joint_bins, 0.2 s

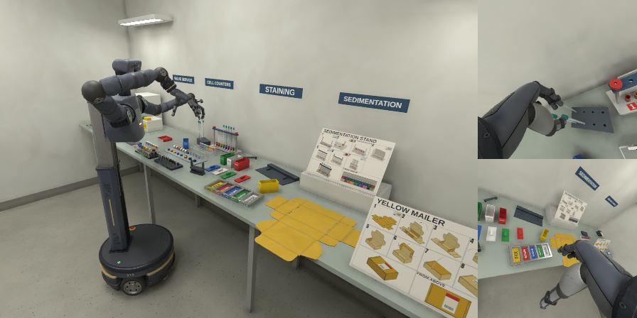R joints 9 120 21 118 109 -69 37, 424 -331 497, 0 0 -100, 100 0 0, 96, tips 15 -12 123, 21 106 124, 4 106 125, -13 107 122, -28 104 102. L joints 24 69 -1 81 42 -81 39, 503 665 259, 0 -1 -100, -64 -77 0, 22, tips 15 -28 124, 24 -65 126, 6 -65 125, -10 -40 66, -22 -39 60. Torso joints 777. Base. Camera 512 -1730 777, 14 92 -36, 99 -14 2

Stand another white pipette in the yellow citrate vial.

128 128 128 128 128 128 128 255 128 128 128 128 128 128 128 128 128 128 128 128 128 128 128 118 131 135 130 130 131 129 61 128 128 128 128 128 128 128 128 128 128 128 128 128 128 128 128 128 128 128
